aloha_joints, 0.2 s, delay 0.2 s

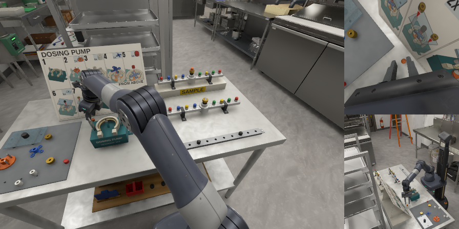R joints -31 55 40 15 67 140, 621 395 39, 15 36 -92, 92 -39 -1, 28. Torso joints 372. Base. Camera 22 136 543, 71 -17 -69, -23 -97 0
[-0.534, 0.956, 0.693, 0.262, 1.176, 2.443, 0.26, 0.372, 0.000, 0.000, 0.000]

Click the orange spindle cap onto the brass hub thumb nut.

[-0.535, 0.987, 0.704, 0.259, 1.131, 2.439, 0.26, 0.372, 0.000, 0.000, 0.000]
